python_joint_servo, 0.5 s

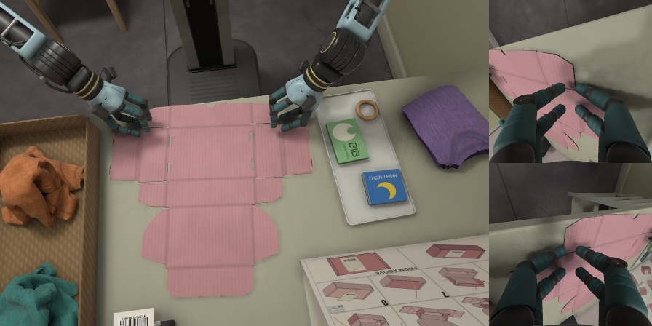R joints 73 60 -101 105 85 -36 -47, 489 -159 805, 27 48 -84, -6 87 48, 13, tips 18 -14 131, 19 15 131, -19 15 131, -19 -15 131. L joints 74 55 -99 90 106 -43 -77, 521 181 805, 18 -52 -84, 21 85 -48, 13, tips 18 14 131, 19 -15 131, -19 -15 131, -19 15 131. Torso joints 673. Base. Camera 865 67 1507, -33 2 -94, 12 99 -2
right.servo_j([1.279, 1.042, -1.756, 1.834, 1.483, -0.629, -0.815])
right.gripper.move(0.013)
right.move_thumb(0.018, -0.014, 0.131)
right.move_index(0.019, 0.015, 0.131)
right.move_middle(-0.019, 0.015, 0.131)
right.move_ring(-0.019, -0.015, 0.131)
left.servo_j([1.289, 0.962, -1.720, 1.578, 1.848, -0.747, -1.336])
left.gripper.move(0.013)
left.move_thumb(0.018, 0.014, 0.131)
left.move_index(0.019, -0.015, 0.131)
left.move_middle(-0.019, -0.015, 0.131)
left.move_ring(-0.019, 0.015, 0.131)
torso.move(0.673)
base.move(0.000, 0.000, 0.000)

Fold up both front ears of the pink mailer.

right.servo_j([1.278, 1.014, -1.757, 1.826, 1.456, -0.627, -0.780])
right.gripper.move(0.015)
right.move_thumb(0.018, -0.016, 0.132)
left.servo_j([1.290, 0.944, -1.726, 1.586, 1.826, -0.736, -1.300])
left.gripper.move(0.015)
left.move_thumb(0.019, 0.015, 0.131)
